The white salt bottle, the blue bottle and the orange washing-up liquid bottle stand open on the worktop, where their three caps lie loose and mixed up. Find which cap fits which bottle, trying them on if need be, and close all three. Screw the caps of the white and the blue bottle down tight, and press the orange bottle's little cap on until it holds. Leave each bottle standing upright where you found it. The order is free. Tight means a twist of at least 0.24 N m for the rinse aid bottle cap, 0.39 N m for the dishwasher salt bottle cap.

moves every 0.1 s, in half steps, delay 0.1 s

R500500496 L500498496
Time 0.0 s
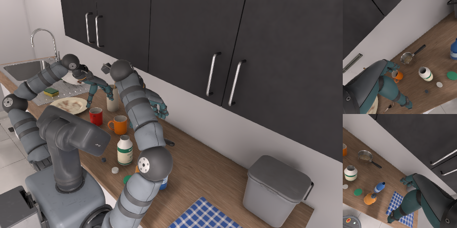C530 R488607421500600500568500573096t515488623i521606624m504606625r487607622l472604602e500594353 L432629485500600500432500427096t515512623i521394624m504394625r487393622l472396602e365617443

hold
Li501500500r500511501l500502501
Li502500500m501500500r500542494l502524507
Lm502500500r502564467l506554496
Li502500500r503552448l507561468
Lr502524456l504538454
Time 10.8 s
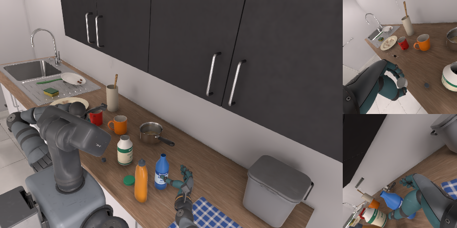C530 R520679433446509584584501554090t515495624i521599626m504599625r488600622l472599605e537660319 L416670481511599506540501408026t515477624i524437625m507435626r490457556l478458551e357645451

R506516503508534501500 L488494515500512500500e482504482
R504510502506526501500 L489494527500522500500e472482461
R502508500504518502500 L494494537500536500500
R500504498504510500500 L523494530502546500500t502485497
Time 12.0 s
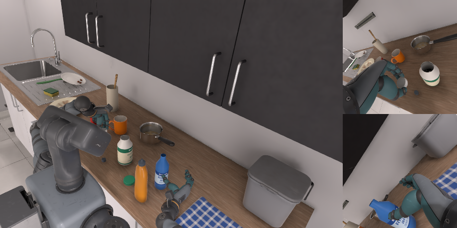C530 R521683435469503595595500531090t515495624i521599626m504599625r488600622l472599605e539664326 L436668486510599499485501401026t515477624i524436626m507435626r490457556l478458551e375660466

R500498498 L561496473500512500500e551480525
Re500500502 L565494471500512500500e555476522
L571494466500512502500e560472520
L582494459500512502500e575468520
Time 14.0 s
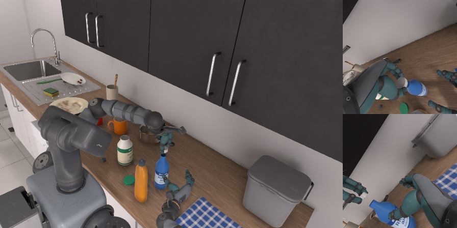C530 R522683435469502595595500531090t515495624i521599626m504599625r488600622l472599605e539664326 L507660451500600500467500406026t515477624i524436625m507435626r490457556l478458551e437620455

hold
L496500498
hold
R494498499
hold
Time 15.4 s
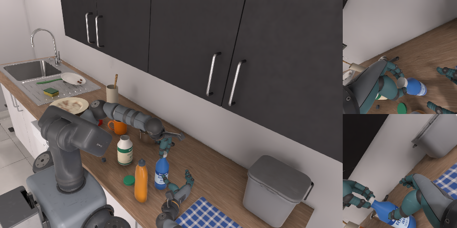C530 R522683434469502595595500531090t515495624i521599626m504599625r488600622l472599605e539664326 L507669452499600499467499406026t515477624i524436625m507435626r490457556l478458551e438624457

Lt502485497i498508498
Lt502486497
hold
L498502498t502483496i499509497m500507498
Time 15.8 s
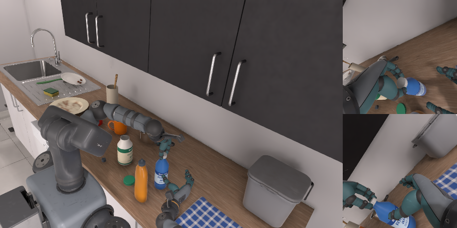C530 R521683434469502595595500531090t515495624i521599626m504599625r488600622l472599605e539664326 L507670452499600500467500406026t515477624i523436625m507435626r490457556l478458551e438625458

L498508500t503476493i498512496m499510496
L496512500t503472491i498514495m499512495
L496512498500510500500t504468489i498515495m499514495
L498512500500520500500t504465487i498517494m500515494
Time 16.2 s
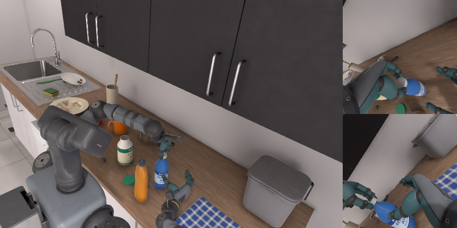C530 R521683434469502595595500531090t515495624i521599626m504599625r488600622l472599605e539664326 L507670452500600500466500406025t515477624i523437625m506436625r490457556l478458551e437625458

L498510500498532502500
L498512500498544502500
L498512498498560500500e459520529
L498512498498574500500e453526531
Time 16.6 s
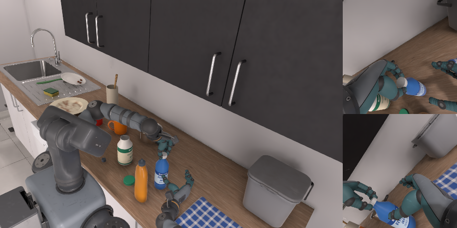C530 R521683434469502595595500531090t515495624i521599626m504599625r488600622l472599605e539664326 L507670452500600500441500419025t515476624i524437625m507436625r490457556l478458551e430627463

L498512498500580502500
L498512498500580502500
L496512496498580500500
L496512496498582500500
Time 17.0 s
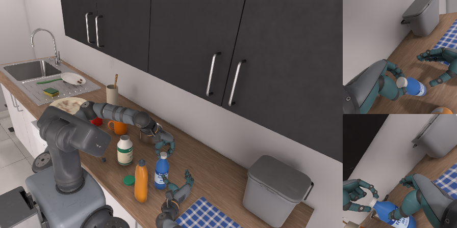C530 R521683434469502595595500531090t515495624i521599626m504599625r488600622l472599605e539664326 L508670451500600500406500466025t515476624i524437625m507436625r490457556l478458551e422635469

L498512498500582500500
L498512498500580500500
L496512498500580502500
L496512498500582502500e536528496
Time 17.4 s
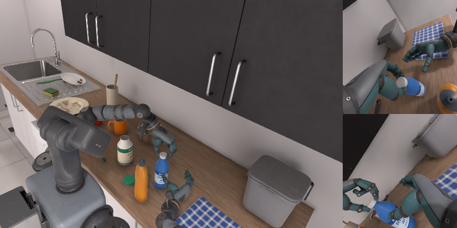C530 R521683434469502595595500531090t515495624i521599626m504599625r488600622l472599605e539664326 L507670451500600500403500526025t515476624i524437625m507436625r490457556l478458551e424643470

L496512498500582500500e545518489
L496512496500578500500
L496512496500566502500
L498512498500550502500
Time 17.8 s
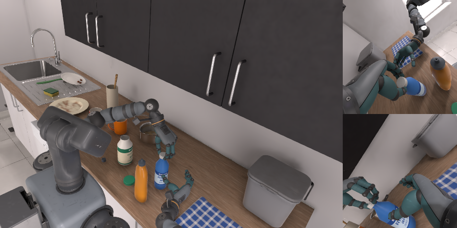C530 R521683434469502595595500531090t515495624i521599626m504599625r488600622l472599605e539665326 L507670451500600500434500575025t515476624i524437625m507436625r490457556l478458551e434645467

L498512498500528500500
hold
L496512500500502502500
R498500500
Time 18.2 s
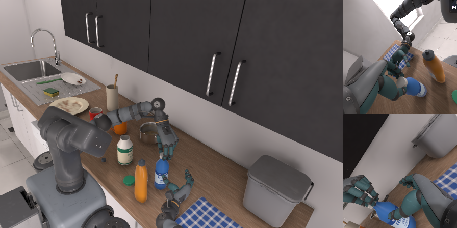C530 R521683434469502595595500531090t515495624i521599626m504599625r488600622l472599605e539665326 L507670450500600500448501586025t515476624i524437625m507436625r490457556l478458551e437645466

hold
L498508500i497517494m499514495
L498498500
L496486500500498500500
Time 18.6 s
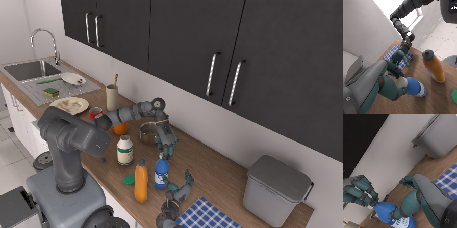C530 R521683435469502595595500531090t515495624i521599626m504599625r488600622l472599605e539665326 L507670450500600499448500586025t515476624i525437625m507436626r490457556l478458551e438645465

L496474500500486500500
R496498498500500500500 L496466500500472500500t504470489i496517494m499514494
L496476502502456500500t505467488i496519493m498516493
L498484504502444500500e459486515
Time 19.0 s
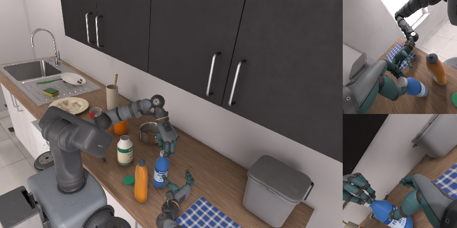C530 R522683434469502595595500531090t515495624i521599626m504599625r488600622l472599605e539665326 L507665451499600499436500577025t514476624i524436625m507435626r490457556l478458551e434643467

L501490508500438500500t505467487e459482513
L503492508500438500500
L505494508500438500500
L507492505500438498500
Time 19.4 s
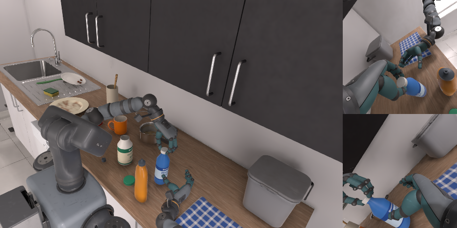C530 R522683435469502595595500531090t515495624i521599626m504599625r488600622l472599605e539664326 L508664453499600500408499539025t515475624i524436626m506435626r490457556l478458551e426638469

L508494503500438498500
L508494501500438500500
L510492501500436500500e508464485
L512492499500436500500e516458478
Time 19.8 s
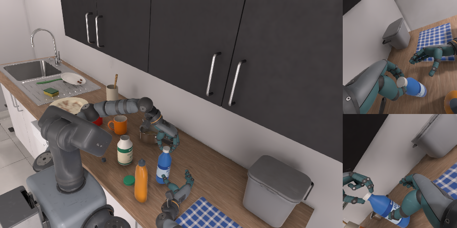C530 R521683435469502595595500531090t515495624i521599626m504599625r488600622l472599605e539664326 L511663454499600500400499492025t515475624i524436626m506435626r490457556l478458551e424632467

L513494495500436500500
L511496491500438500500
L511494489500438500500
L511494489500436500500
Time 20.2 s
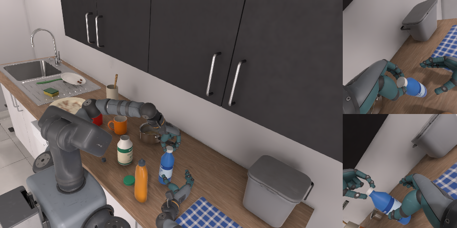C530 R522683435469502595595500531090t515495624i521599626m504599625r488600622l472599605e539664326 L514662453499600500415499447025t515475624i524436626m506435626r490457556l478458551e431624461

L511496487500436500500
L508496485500438500500
L506496483500442500500e551482450
L506496479500450500500e547486451
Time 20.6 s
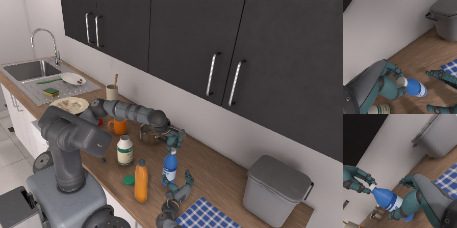C530 R522683434469502595595500531090t515495624i521599626m504599625r488600622l472599605e539664326 L517661450499600500450499414025t515475624i524436626m506435626r490457556l478458551e442619451

L508498465500470500500
L511498451500490500500
L512498444
L514498444
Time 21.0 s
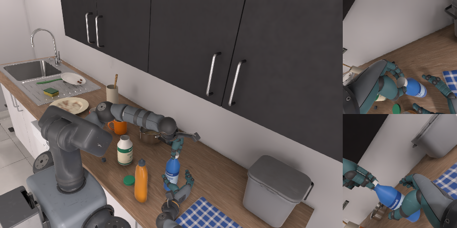C530 R522683434469502595595500531090t515495624i521599626m504599625r488600622l472599605e539664326 L520661441499600500467500406025t515475624i524436626m506435626r490457556l478458551e450618442

L513498450t503467488i497520492m500516493
L510498459
L505498469
L502498480
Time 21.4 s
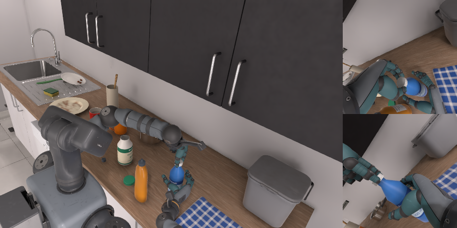C530 R522683434469502595595500531090t515495624i521599626m504599625r488600622l472599605e539664327 L523661431499600500467500406025t514475624i525437625m506435626r490457556l478458551e454618436

L499498490
L498498496
hold
hold
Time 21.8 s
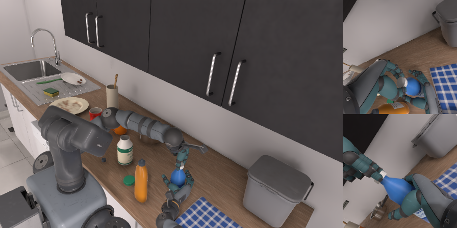C530 R522683434469502595595500531090t515495624i521599626m504599625r488600622l472599605e539664327 L524661428499600500467499406025t514476624i525437625m506435626r490457556l478458551e455618435

hold
hold
L494498501
L494498503
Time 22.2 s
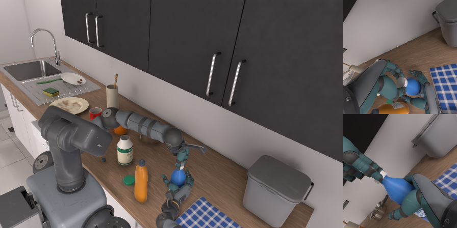C530 R522683434469502595595500531090t515495624i521599626m504599625r488600622l472599605e539664327 L524661429499600500467499406025t514476624i525437625m506435626r490457556l478458551e455618435

L494498503
hold
hold
hold
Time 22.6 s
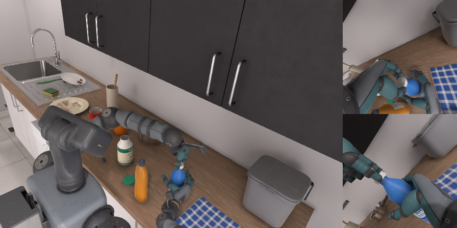C530 R522683434469502595595500531090t515495624i521599626m504599625r488600622l472599605e539664327 L524661429499600500467499406025t514476624i525437625m506435626r490457556l478458551e455618436

Rt500506500i500497499m500495500r500495500l500498501 Lt505466487
hold
Rt500506500i500497499m500495500r500495500
Rt500506500i500494500m500495500r500495500l500497501
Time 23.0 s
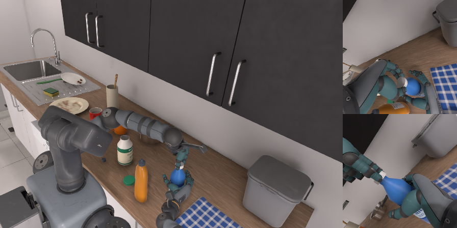C530 R522683434469502595595500531081t515500624i521596625m504595625r488595622l472598606e539664327 L524661429499600500467499406024t514476624i525437625m506435626r490457556l478458551e455618436

Rt500506500i500493500m500495500r500495500
Rt500506500i500493500m500495500r500495500
Rt500506500i500494500m500495500r500495500l500496502
Rt500505500i500494500m500495500r500495500l501491502
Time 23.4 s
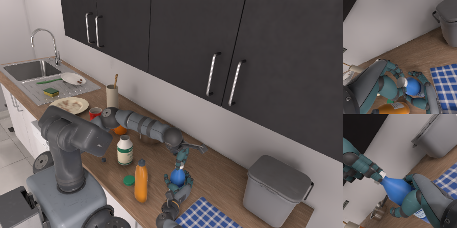C530 R522683434469502595595500531067t515506624i521588625m504589625r488590622l472595607e539664327 L524661429499600500467499406024t514476624i525437625m506435626r490457556l478458551e455618436

Rt500505500i500494500m500495500r500495500l501489502
Rt500505500i500494500m500495500r500495500 Lt506466487i496520492
Ri500494500m500495500r500495500l500495500
Rt500504500i500495500m500495500r500495500l500495500
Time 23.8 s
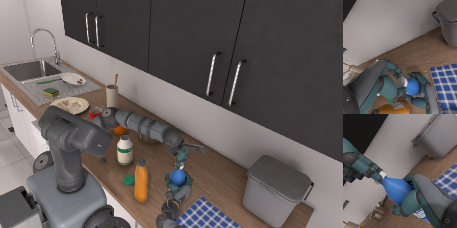C530 R522683434469502595595500531054t515513624i521581625m504583625r488583622l473583609e539664327 L524661429499600500467499406025t515476624i525437625m506435626r490457556l478458551e455618436

Rt500504500i500495500m500495500r500495500l500495500
Rt500504500i500495500m500495500r500495500l500495500
Rt500504500m500495500r500495500l500495500
Rt500499500i500496500m500495500r500495500l500495500
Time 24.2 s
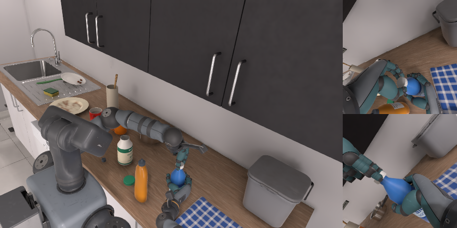C530 R522683434469502595595500531044t515517624i521574625m504577625r488577622l473577609e539664327 L524661429499600500467499406025t516476624i525437625m506436626r490457556l478458551e455618436

Ri500496500m500495500r500495500l500501500 Lm500515494
Ri500496500m500495500r500495500
Ri500496500m500495500r500495500l500502500
Ri500496500m500495500r500495500
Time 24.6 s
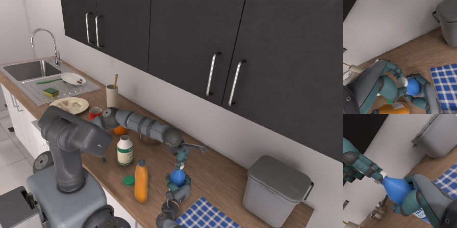C530 R522683434469502595595500531040t515515624i521570625m504571625r488571622l473577609e539664327 L524661429499600500467499406025t516476624i525437625m508435626r490457556l478458551e455618436

Ri500501500m500495500r500495500
Rm500495500r500495500
Rm500495500r500495500
Rm500495500r500495500
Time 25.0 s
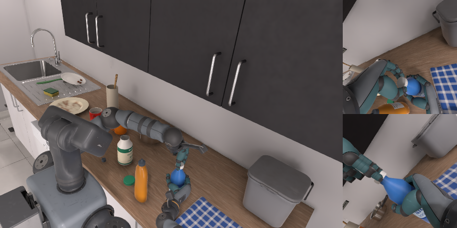C530 R522683434469502595595500531038t515515624i521570625m504564625r488565622l473577609e539664327 L524661429499600500467499406025t516476624i525437625m508435626r490457556l478458551e455618436

Ri500501500m500495500r500497500
Rm500495500r500500499
Rm500495500
Rm500495500r500501500
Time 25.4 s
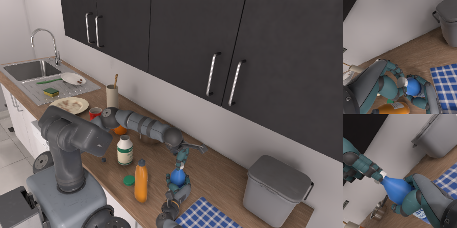C530 R522683434469502595595500531035t515515624i521571625m504558626r488563622l473577609e539664327 L524661429499600500467499406025t516476624i525437625m508435626r490457556l478458551e455618436

Rt500509500i500498500m500499499
Rt501522496i500491498m500496497r500499500l500499500
Rt502534491i500485496m500493495r500496499l500498500
Rt503532490i500485496m500489495r500494498
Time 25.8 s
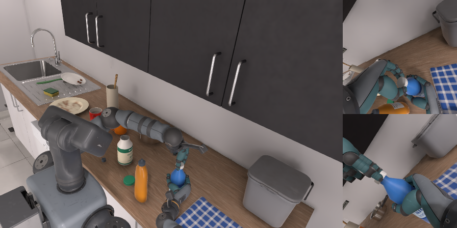C530 R522683434469502595595500531026t515522623i521568624m504558625r488564622l473577609e539664327 L524661429499600500467499406025t516476624i525437625m508435626r490457556l478458551e455618436

R498498500500498500500t502527492i499485496m501488495r500493498l500497500 L496498498500510498500
R498498498500492500500l500496500 L496498498500528498500e484496520
R496498498500486500500 L496498498500548498500t503466487m498514494
R496498500500482502500l501497500 L496498498500566498500
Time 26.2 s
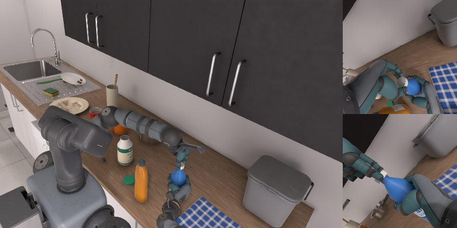C530 R521683434465502594594499535020t516526622i520565624m505556624r487562621l472575609e539664325 L524661429500600500453500412025t517476624i525437625m508436626r490457556l478458551e451618440

R496498500500480502500 L496498498500578500500
R498498498498480500500 L496500498500580500500
R498498498498480500500 L496500496500580500500e471530549
R498498498500480502500 L495498494500580500500
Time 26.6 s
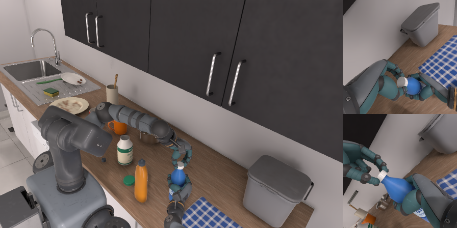C530 R520683434452503588588499548020t516525622i520565624m505555624r487561621l473574609e538663321 L524661429500600500413500451025t517476624i525437625m507436626r490457556l478458551e443623453

R498498498500478502500 L495500494500582500500
R498498498500478500500 L496500496500582500500
R498498500500480500500 L494500497498580500500
R498498500498480500500 L494500497498580500500
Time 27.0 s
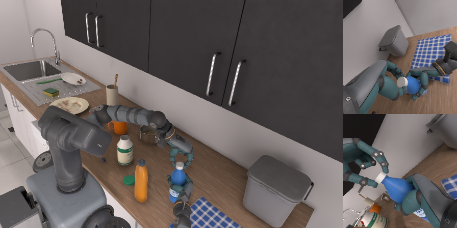C530 R519683433438502579579499562020t516525622i520564623m505555624r487561621l473574609e537664319 L524661428500600501401500511025t517476624i525437625m507435626r490457556l478458551e442633459

R498498500498482500500 L494500497500574500500
R498498498498484502500 L493500495500562500500t502466487e527522489
R496498498498486502500i500489498m500491497r501495498l500497500 L491500495498552502500
R496498500500488502500 L492498497500546502500
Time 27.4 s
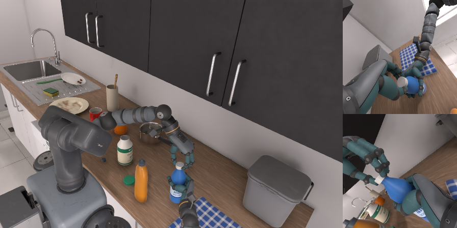C530 R519683433429503570570499571020t515524622i520564623m505555624r487561621l473574609e538662320 L524662428501600500418501558025t519476624i524436625m506437626r490457556l478458551e447639458

R496498500500488502500 L492500497500544502500
R496500500498488502500 L491500495500542502500t495466487i496521492
R496500500498488502500 L491500495500538502500
R496498500498490502500 L490498497500532502500t491466487i497520492m500511495
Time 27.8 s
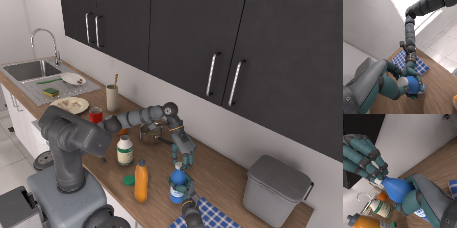C530 R519683433424502565565499576021t515524622i521565624m505555624r488561620l473574609e538660322 L524662428501600500440501580024t524476624i523436625m506438625r490457556l478458551e452640454

R496498500498492502500 L490498497500522502500
L491498495500512502500t489466487i499520493
Ri500488496r500496499l500497500 Lt488466487
hold
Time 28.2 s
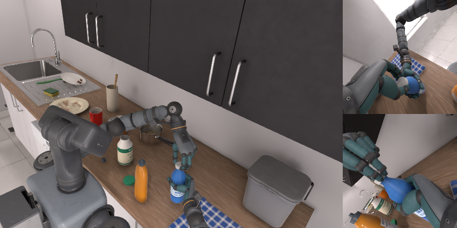C530 R519683432422503563563499578021t515524622i521565624m505555624r488561620l473574609e539660322 L524662428501600500449501586023t524476624i522436625m506438625r490457556l478458551e454640452

Lt486466486
L492500497t495483496i499510497m500506498
Lt501500500i499500500m500501500
Lt501501500i500499500m500499500
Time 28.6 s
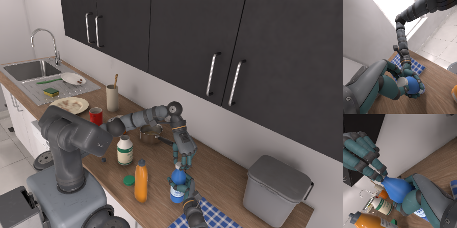C530 R519683432422503563563500578020t515524622i521564623m505555624r487561621l473574609e539660322 L524662428501600500449501586024t524476624i523436626m505438625r490457556l478458551e454640452

Lt499501500i500498500m500498500
R496498500 L492500497t499501500i500498500m500498500
Lt499502500i500497500m500498500
R496496500500498500500 Lt496506500i500492500m501490500r500502504l500501503
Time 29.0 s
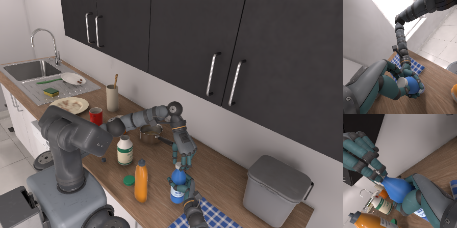C530 R519683432422502562562500578020t516525622i521564623m505555624r487560621l473574609e539659323 L524662428501600500450500587029t524478624i522434626m505435626r490457556l478458551e454640452

Lt494506500i501491500m501486499r500501504
Lt493504500m501487499r500502507l501502506
Lt495501500m500496500
Lt497499500r500500504l500500503
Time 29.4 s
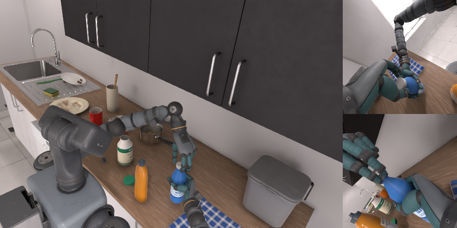C530 R519683432421502562562500579020t516525622i521564623m505555624r487560621l472573609e539659323 L523662427500600500451500587046t518484625i523425626m506421625r490459561l478460556e454640451

Lt498499500r500500502l500500502
Lr500500502
Lm500501500
Lr500500502l501500501
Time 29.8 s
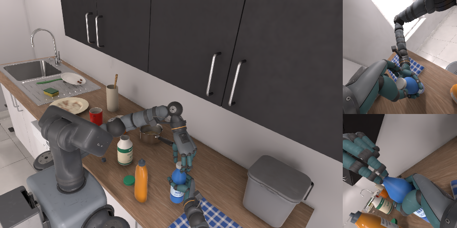C530 R519683432421502561562500579020t516525622i521564623m505555624r487560621l472573609e539659323 L523662427500600500451500587044t515483625i523424626m506423625r490459565l478461558e454640451

Lr500501501
Rt501525493r501496499l501497500
L496500500
L497500506
L497500506
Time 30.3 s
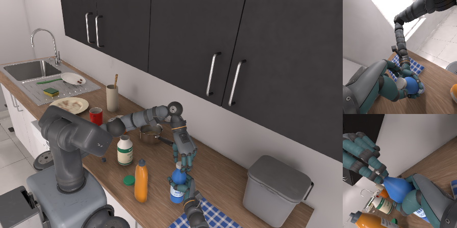C530 R519683432421502561561500579020t516525622i521564623m505555624r488560621l473573609e539659323 L524662428500600500451500587044t515483625i523424626m506424625r490460566l479461559e454640451

hold
hold
hold
hold
